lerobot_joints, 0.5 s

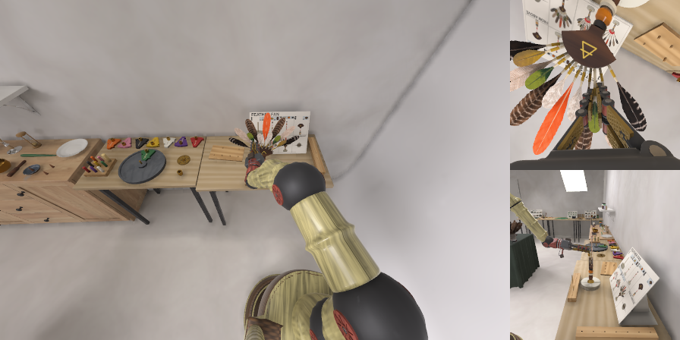R joints -32 11 63 72 31 -51 -46, 755 329 256, 98 15 -16, -21 85 -48, 5. Torso joints 254. Base. Camera 52 209 938, 61 11 -79, 17 -98 0
{"j1.pos": -32.4, "j2.pos": 11.4, "j3.pos": 62.8, "j4.pos": 72.4, "j5.pos": 30.8, "j6.pos": -51.1, "j7.pos": -45.8, "grip.pos": 4, "t1.pos": 253.9, "forward.pos": 0.0, "left.pos": 0.0, "turn_left.pos": 0.0}

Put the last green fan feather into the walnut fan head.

{"j1.pos": -32.1, "j2.pos": 11.9, "j3.pos": 63.1, "j4.pos": 72.2, "j5.pos": 30.2, "j6.pos": -51.6, "j7.pos": -45.1, "grip.pos": 0, "t1.pos": 253.9, "forward.pos": 0.1, "left.pos": 0.0, "turn_left.pos": 0.0}
